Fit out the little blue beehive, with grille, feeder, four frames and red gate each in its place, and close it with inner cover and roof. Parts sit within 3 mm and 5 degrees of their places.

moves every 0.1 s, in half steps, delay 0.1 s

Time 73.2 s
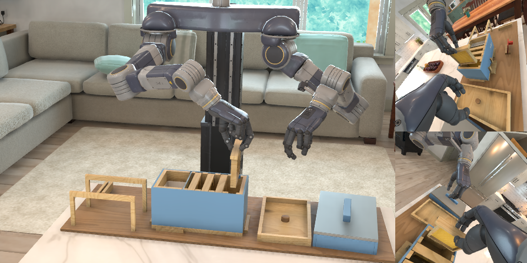C519 R527640629510599498598490483015t515531624i524561625m506561625r490543556l478542551e444609686 L573649642500600500582500557032t515477624i524430625m507429625r490460566l478461560e628634715

R496498504
hold
hold
hold
R497510506497500500500
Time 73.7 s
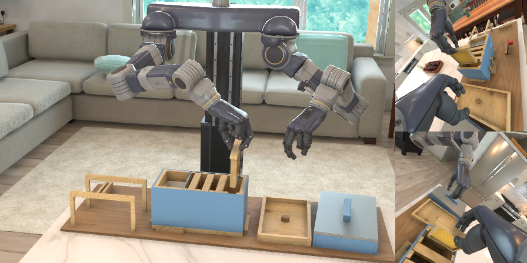C519 R527640629510599498598490483015t515531624i524561625m506561625r490543556l478542551e444609686 L573649642500600500582500557032t515477624i524430625m507429625r490460566l478461560e628634715

R497526506494500497500
R496546504496502496500
R496560504497502494500
R497572503496500493500e496544516
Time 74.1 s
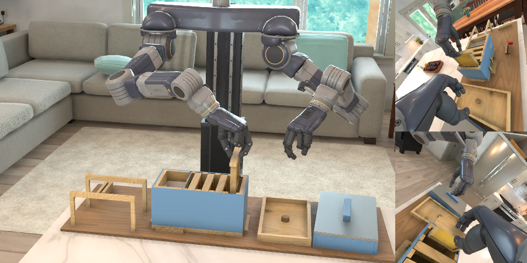C519 R527647629512599496598487482015t515531624i524561625m506561625r490543556l478542551e442613688 L573649642500600500582500557032t515477624i524430625m507429625r490460566l478461560e628634715

R497574503497500492500e497544517
R497562503499500493500
R499546504499500496500
R500528503
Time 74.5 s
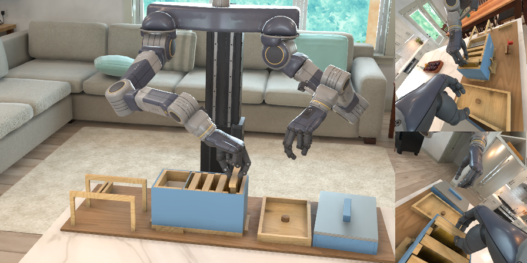C519 R527662629517598494597482483015t515531624i524561625m506561625r490543556l478542551e442623692 L573649642500600500582500557032t515477624i524430625m507429625r490460566l478461560e628634715

R499514501
R496506501
R494502500
R494500503
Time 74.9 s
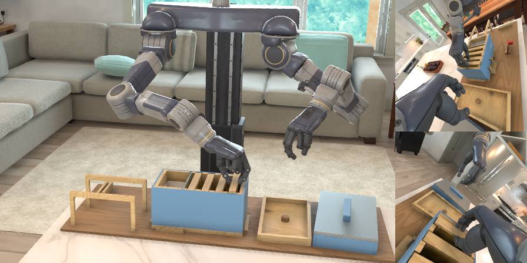C519 R527665629518598494597482483015t515531624i524561625m506561625r490543556l478542551e442626693 L573649642500600500582500557032t515477624i524430625m507429625r490460566l478461560e628634715

hold
R499500507
R500500508
R501500504501500501500
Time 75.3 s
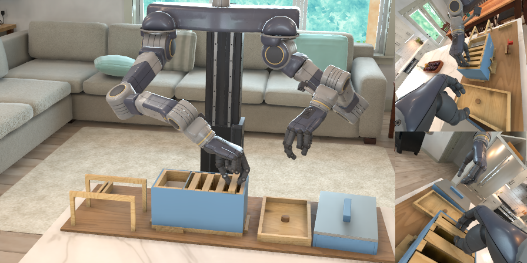C519 R527666629517598494597482483015t515531624i524561625m506561625r490543556l478542551e442626693 L573649642500600500582500557032t515477624i524430625m507429625r490460566l478461560e628634715

R500498500500500503500
R500498500500500503500
R499502501501500504500
hold
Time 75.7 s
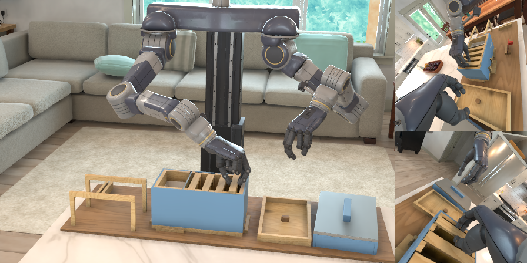C519 R527666629515599495597484483015t515531624i524561625m506561625r490543556l478542551e443625692 L573649642500600500582500557032t515477624i524430625m507429625r490460566l478461560e628634715

hold
hold
Rt501507498i499496499m500496498
Rt500501500i500499500m500499500
Rt500499500i500502500m500502500
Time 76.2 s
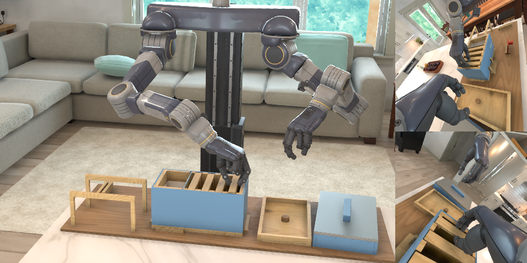C519 R527666629514599495597485483016t515530624i524561625m506561625r490543556l478542551e443625692 L573649642500600500582500557032t515477624i524430625m507429625r490460566l478461560e628634715

Rt500498500i500503500m500503500
Rt500497500i500504500m500504500
Ri500504500
Rt500499500i500504500
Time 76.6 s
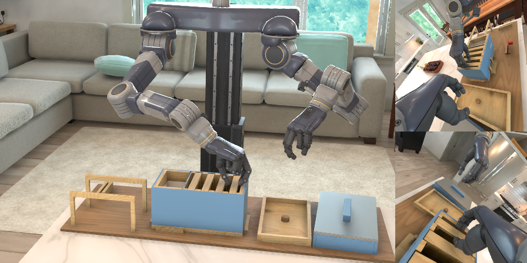C519 R527666629515599495597485483022t515527624i524564625m506565626r490543556l478542551e443625692 L573649642500600500582500557032t515477624i524430625m507429625r490460566l478461560e628634715

hold
Ri500502500m500502500r500500503l500498503
Ri500501500
Rt500499500m500502500r500500503l501499503
